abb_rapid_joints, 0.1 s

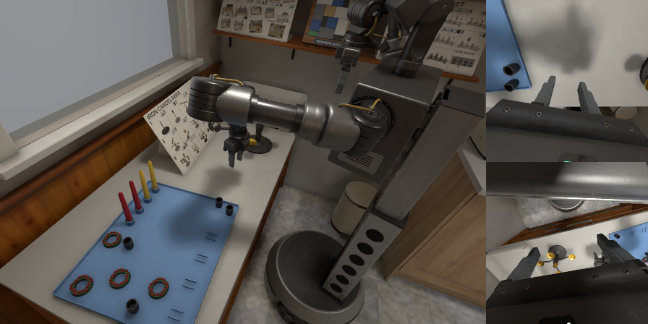R joints 153 3 -84 124 -47 52 -138, 211 14 462, 0 0 -100, -26 97 0, 110. L joints 99 35 -113 118 -70 -2 -6, 455 243 123, 0 0 -100, 5 -100 0, 44. Torso joints 764. Base. Camera 0 866 766, 43 -64 -64, -79 -61 8
T_ROB_R: MoveAbsJ [153.2,3.3,-83.7,124.2,-46.8,52.4,-138.2], vmax, fine, tool0;
T_ROB_R: g_MoveTo 110.0;
T_ROB_L: MoveAbsJ [98.8,35.3,-113.3,117.9,-70.4,-2.2,-6.3], vmax, fine, tool0;
T_ROB_L: g_MoveTo 43.6;
Set_torso [764.4];
Set_base [0.0,0.0,0.0];

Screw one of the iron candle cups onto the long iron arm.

T_ROB_R: MoveAbsJ [153.3,3.4,-83.7,124.1,-46.8,52.5,-138.3], vmax, fine, tool0;
T_ROB_L: MoveAbsJ [98.4,44.0,-114.9,120.3,-70.3,-4.3,-3.2], vmax, fine, tool0;
